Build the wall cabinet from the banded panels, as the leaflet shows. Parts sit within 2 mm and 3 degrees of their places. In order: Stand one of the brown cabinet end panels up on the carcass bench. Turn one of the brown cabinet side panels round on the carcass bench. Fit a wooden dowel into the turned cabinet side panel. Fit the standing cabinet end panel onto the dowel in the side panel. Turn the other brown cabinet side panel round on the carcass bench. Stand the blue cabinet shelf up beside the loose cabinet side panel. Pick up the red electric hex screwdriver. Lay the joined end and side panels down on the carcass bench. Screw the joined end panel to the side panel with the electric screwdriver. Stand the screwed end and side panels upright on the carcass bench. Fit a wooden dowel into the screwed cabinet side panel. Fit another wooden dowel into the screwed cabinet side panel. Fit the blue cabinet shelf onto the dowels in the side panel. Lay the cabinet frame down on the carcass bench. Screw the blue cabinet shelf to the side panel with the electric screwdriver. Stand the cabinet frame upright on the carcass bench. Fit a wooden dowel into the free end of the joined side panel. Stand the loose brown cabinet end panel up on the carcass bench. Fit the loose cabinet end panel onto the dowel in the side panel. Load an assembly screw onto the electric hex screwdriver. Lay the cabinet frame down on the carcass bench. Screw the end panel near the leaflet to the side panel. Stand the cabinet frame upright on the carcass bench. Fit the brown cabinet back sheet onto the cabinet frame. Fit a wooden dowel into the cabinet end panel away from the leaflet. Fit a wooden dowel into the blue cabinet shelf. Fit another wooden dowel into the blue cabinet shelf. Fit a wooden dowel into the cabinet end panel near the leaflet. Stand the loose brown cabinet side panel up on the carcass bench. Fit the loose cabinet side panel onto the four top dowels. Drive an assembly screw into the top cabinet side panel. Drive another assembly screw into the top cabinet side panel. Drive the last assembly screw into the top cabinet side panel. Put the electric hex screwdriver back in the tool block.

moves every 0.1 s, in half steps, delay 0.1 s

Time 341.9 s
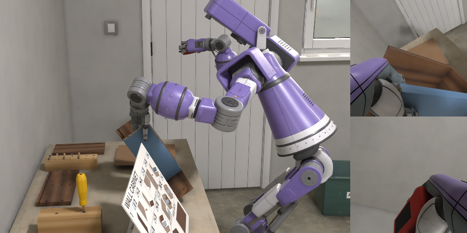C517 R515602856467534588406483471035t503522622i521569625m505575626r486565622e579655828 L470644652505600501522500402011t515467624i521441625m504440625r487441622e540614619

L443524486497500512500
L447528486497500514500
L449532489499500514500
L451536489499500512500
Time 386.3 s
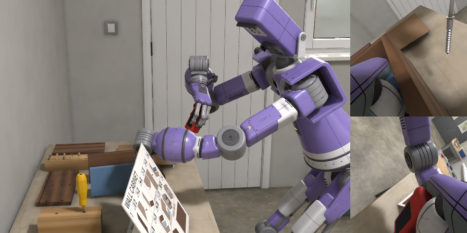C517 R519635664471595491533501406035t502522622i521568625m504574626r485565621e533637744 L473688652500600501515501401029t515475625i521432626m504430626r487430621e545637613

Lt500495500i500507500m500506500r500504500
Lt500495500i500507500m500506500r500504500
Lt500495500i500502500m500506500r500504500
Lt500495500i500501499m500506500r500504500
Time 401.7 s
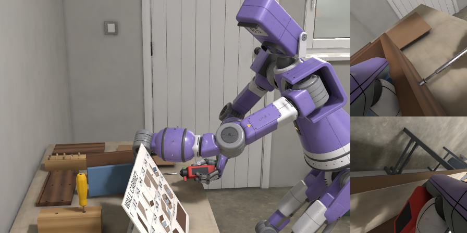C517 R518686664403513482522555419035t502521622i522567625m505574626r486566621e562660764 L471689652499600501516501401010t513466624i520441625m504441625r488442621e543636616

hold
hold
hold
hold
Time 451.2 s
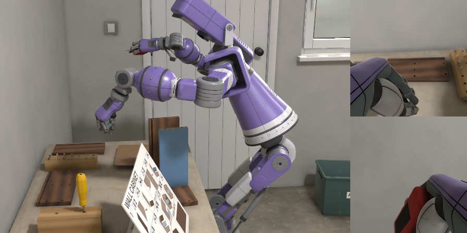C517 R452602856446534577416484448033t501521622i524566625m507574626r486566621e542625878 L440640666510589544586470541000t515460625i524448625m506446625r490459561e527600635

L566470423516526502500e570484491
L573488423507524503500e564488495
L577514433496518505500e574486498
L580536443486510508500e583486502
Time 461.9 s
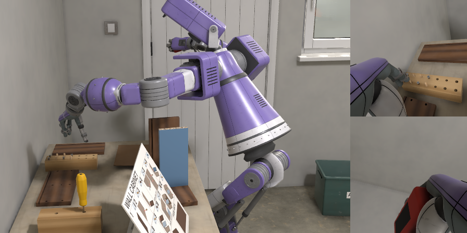C517 R502602872490534594401484495033t501521622i524565625m507574626r486566621e591625848 L403654681513598512573499431096t515512623i524395624m506394625r490460566e482598628

B501505488
hold
hold
hold
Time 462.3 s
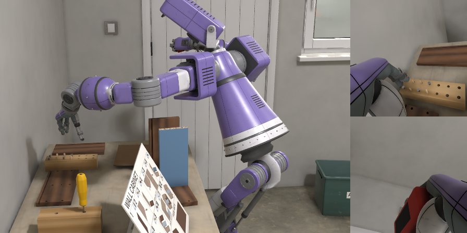C517 R506602872493534594401484499033t501521622i524566625m507574626r486566621e595625844 L400653685513598512571499429096t515512623i524395624m506394625r490460566e476598630

hold
hold
Re493508505 L498506521500506502500e489512506
L495510543498512502500e474512515
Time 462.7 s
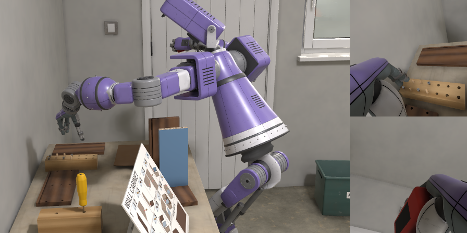C517 R506602872493534594401484499033t501521622i524566625m507574626r486566621e595625844 L400653686513598512570500429096t515512623i524395624m506394625r490460566e476598630

L491516566499516504500e463512521
L486520584499522506500
L486524594499526506500
L489526597499526506500
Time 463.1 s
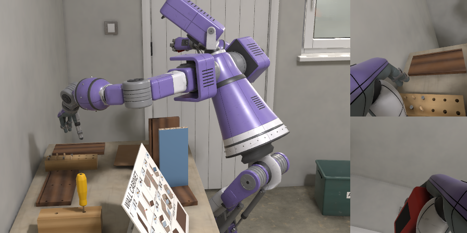C517 R506602872493534594401484499033t501521622i524566625m507574626r486566621e594626845 L398657702511599509559501419096t515512623i524395624m506394625r490460566e468600635

L487526600499524508500
L487524598497524509500
L487524600497526507500
L487526600499526506500
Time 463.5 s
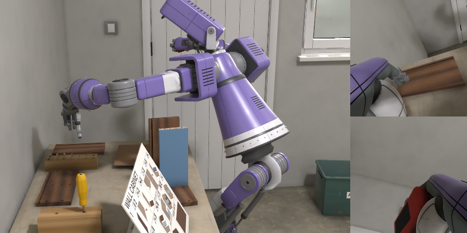C517 R506602872493534594401484499033t501521622i524566625m507574626r486566621e594626845 L395663724507600506542502409096t515512623i524395624m506394625r490460566e454603646

L487526598499526508500
L487524600499526508500
L487524598499524506500
L488530593499524506500e465516587
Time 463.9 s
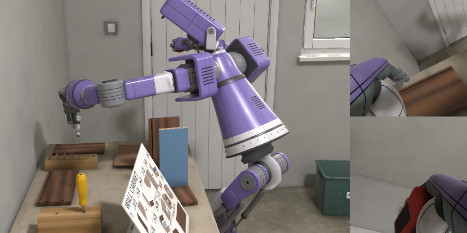C517 R506602872493534594401484499033t501521622i524566625m507574626r486566621e594626845 L392669746503600504522503403096t515512623i524395624m506394625r490460566e442607663

L490548573499520506500
L492560550499512506500
L498556523501506504500
L499540504
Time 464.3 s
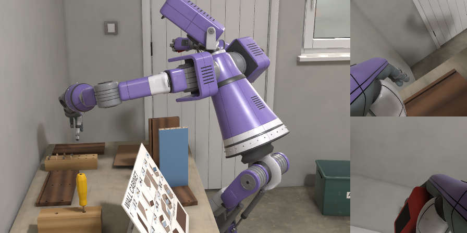C517 R506602872493534594401484499033t501521622i524566625m507574626r486566621e594626845 L390680760500600502510502400096t515512623i524395624m506394625r490460566e436613681

L500520498
hold
L500500500
hold
Li500499500
Lt500503499i500495498m500498499r500500501
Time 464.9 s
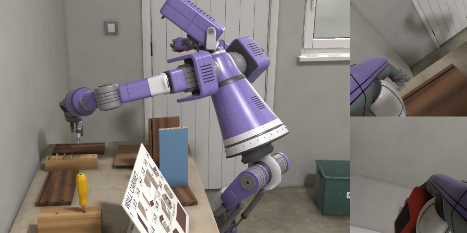C517 R506602872493534594401484499033t501521622i524566625m507574626r486566621e594626845 L390684760500600503509503400096t515512623i524395624m506394625r490460566e437616682

Lt500511495i499487493m500491496r499498515
Lt500518489i498479487m499484490r497475542
Lt501519486i498479484m498485489r497438545
Lt500513489m498485488r498414519
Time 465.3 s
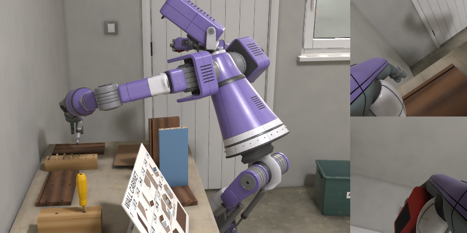C517 R506602872493534594401484499033t501521622i524566625m507574626r486566621e594626845 L390684760500600503509503400096t515527615i522380618m506382618r488449599e437616682

Lt498506494i499492491m499490492r500435496
Lt497502497i500498497
Lt499501499r501491495
L500502500t501498502i500506505m500504503r500503503
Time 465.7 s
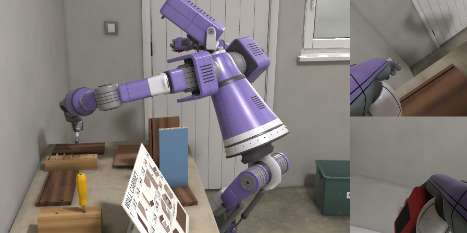C517 R506602872493534594401484499033t501521622i524566625m507574626r486566621e594626845 L390684760500600503509503400096t513536607i521369607m504370608r487371606e437616682

L500514500t502496504i500507505m500506504r500505504
L502528500t501496504i500506505m500505504r500506505
L502534500t500496503i500506504m500505504r500505504
L500532500t500497503i500504503m500504504
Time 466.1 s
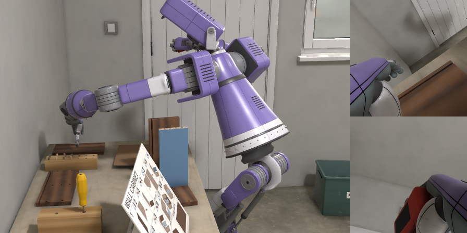C517 R506602872493534594401484499033t501521622i524566625m507574626r486566621e594626845 L390688760500600503509503400096t515532611i521376612m504375613r488376610e437617683

L500532500t500497502
L500528500t500497502
L500524500t500499500i500501500m500501500
L500520500t500491504i500506503m500505501
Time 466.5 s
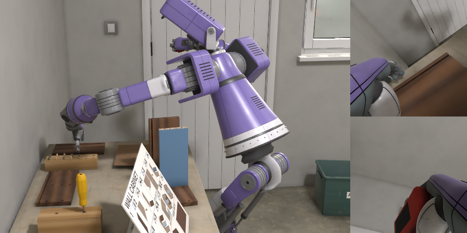C517 R506602872493534594401484499033t501521622i524566625m507574626r486566621e594626845 L390694760500600503509503400096t515528614i521380615m504379616r487379612e437621685

L500514500t500499501i500499500m500501501
Rt512549477 Lt501493504i500503502m500502501
L500500498t500503499i500497499m500498500
Lt500503498i500498499m500498499
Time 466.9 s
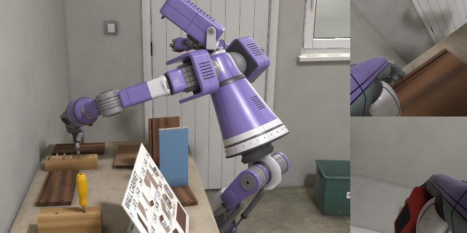C517 R506602872493534594401484499033t500521622i524565625m507574626r486566621e594626845 L390697760500600503509503400096t515523617i521382616m504381617r487379612e437623686

Lt500502499i500498499m500499500r500503502
L500504500t500496502i500503502m500502501
L500508500t500499501i500502502r500502501
L500508500t500494503i500504502m500502501
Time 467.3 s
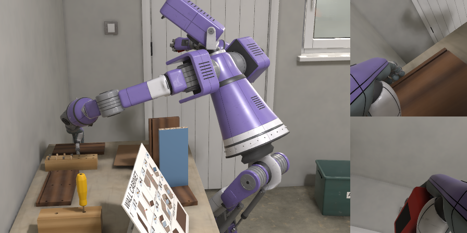C517 R506602872493534594401484499033t500522622i524565625m507574626r486566621e594626845 L390697760500600503509503400096t515523617i521382617m504381617r488381614e438623686

L500508500t500501500i500500499m500500501e497498507
L502510500t500501499i500499499
L502512500t500501499
L500512498500500498500
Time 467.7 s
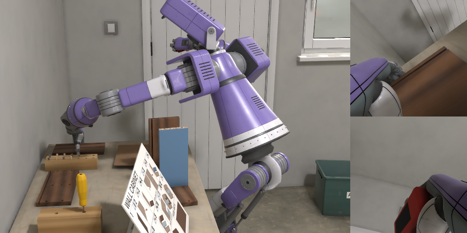C517 R506602872493534594401484499033t500522622i524565625m507574626r486566621e594626845 L390698761499600503509503400096t515525616i521382616m504381618r488381614e437623687

L500500498500500500500
L502500498500500500500
L500502500
hold
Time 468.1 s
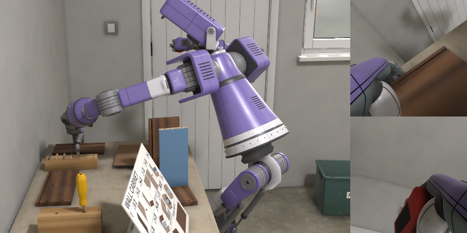C517 R506602872493534594401484499033t500522622i524565625m507574626r486566621e594626845 L390698760500600502509502400096t515524616i521382616m504381618r488381614e437623687

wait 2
Lt500497502i500504503m500506503r500503503
L502502498t500495503r500504503
L502502498i500505503m500506503r500504503
Li500506503m500506503r500505503
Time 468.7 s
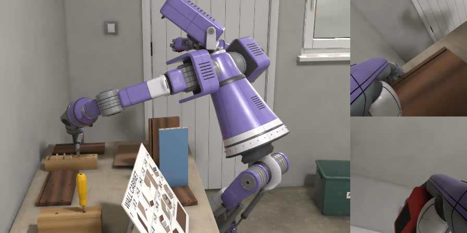C517 R506602872493534594401484499033t500522622i524565625m507574626r486566621e594626845 L390698761500600503509503400096t515524616i521385619m504383620r488384616e437623687

Li500501500m500506503r500505503
Lt501500500m500507504r500505503
Lt500501499m500507503r500501500
Li500499499m500508503
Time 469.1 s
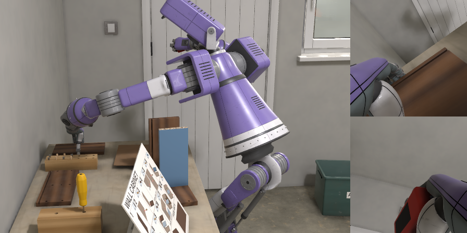C517 R506602872493534594401484499033t500522622i524565625m507574626r486566621e594626845 L390698761500600503509503401096t515523617i521386619m504384622r488388619e437623687

Li500498499m500509503
hold
Li500498499m500509503r500499500
hold
Lm500510502
hold
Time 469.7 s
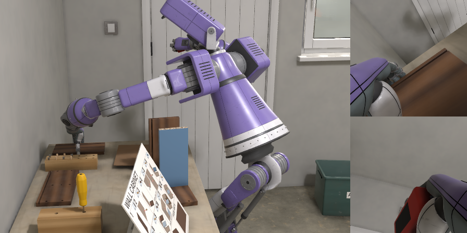C517 R506602872493534594401484499033t500522622i524565625m507574626r486566621e594626845 L390698761499600504509504401096t515524616i521384618m504386623r487387619e437623686

hold
Lm500508503
Lm500502500r500501500
Rt514549477 Lt500492504i500504502m500505501r500502501
Lt501483506i499509503m500508501r500503501
Lt501475507i499513504m500512502r500504501
Lr500505501
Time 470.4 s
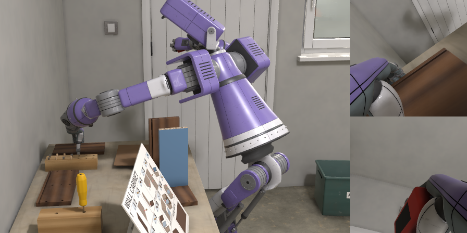C517 R506602872493534594401484499033t500522622i524565625m507574626r486566621e594626845 L390697761500600504509504401096t515520618i521388619m504388622r487388619e437623686

hold
Lt500478506m500511503r500503501
Li500510504
Lt499478505
L500506498
L500500498
L502494500
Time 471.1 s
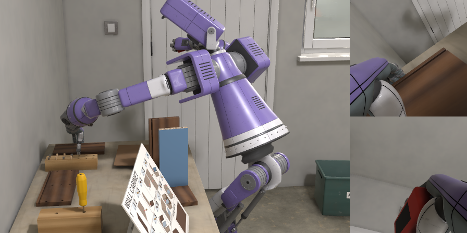C517 R506602872493534594401484499033t500521622i524565625m507574626r486566621e594626845 L390697760500600503509503400096t516518620i521387619m504388623r487388619e437622686

L502486500t498480505i500512504m500512503r501505502
L500482500502500500500
hold
hold
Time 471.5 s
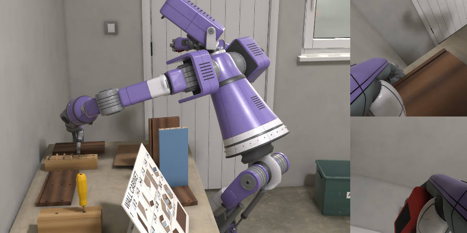C517 R506602872493534594401484499033t500521622i524565625m507574626r486566621e594626845 L390695760500600503509503400096t516519620i521388620m504389624r487389619e437621685

hold
L500484500500500502500t497479504m501511501r501506502
L498466502
L498450500
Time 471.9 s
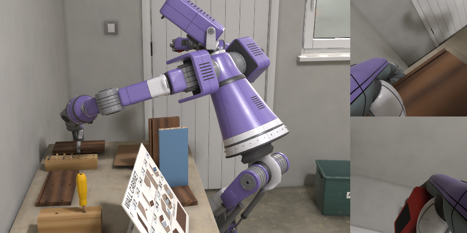C517 R506602872493534594401484499033t500521622i524565625m507574626r486566621e594626845 L390693760499600504509504400096t515518620i521388620m504389623r488389619e437621685

L500440502498500500500
L504432510494498503500
L509428519487498506500e492452501
L516434536480496512500e489446520
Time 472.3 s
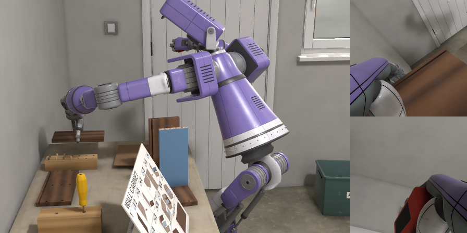C517 R506602872493534594401484499033t500521622i524565625m507574626r486566621e594626845 L390680762498600500510500401096t515518620i521387620m504388623r488388619e436615682

L523444549472496515500t496481504i501512504m500512502r500507502
L523450553469496518500
L523450553469494518500
L523450553469494518500
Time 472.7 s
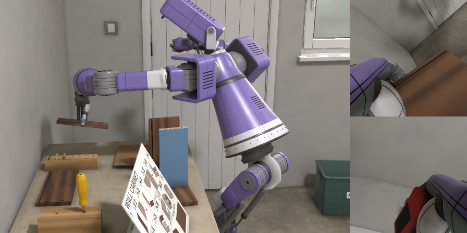C517 R506602872493534594401484499033t500521622i524565625m507574626r486566621e594625845 L394668771486597479514481403096t515518620i522387620m504388623r488388619e434604690

L523452551469494518500
L523450553469494518500e508458590
L521452551469494520500e515460595
L520458543471494519500e520466590
